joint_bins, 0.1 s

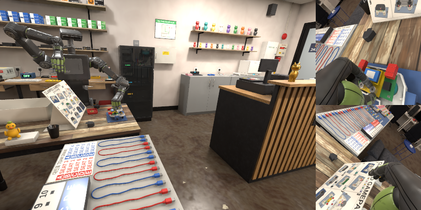R joints 142 24 -114 116 95 -69 87, 425 -44 1106, 0 0 -100, 100 0 0, 96, tips 15 -12 123, 21 106 124, 4 106 125, -13 107 122, -28 104 102. L joints 41 42 -29 74 72 -70 -39, 567 311 805, -1 1 -100, -70 72 1, 1, tips 14 -36 124, 16 -59 124, 7 -43 64, -10 -42 57, -21 -40 52. Torso joints 380. Base. Camera 1747 138 1244, -86 40 -32, 41 91 4

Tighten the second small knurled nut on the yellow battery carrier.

128 128 128 128 128 128 128 255 128 128 128 128 128 128 128 128 128 128 128 128 128 128 128 128 127 128 127 127 128 129 6 128 129 128 128 128 128 128 128 128 128 128 128 128 128 128 128 128 128 128
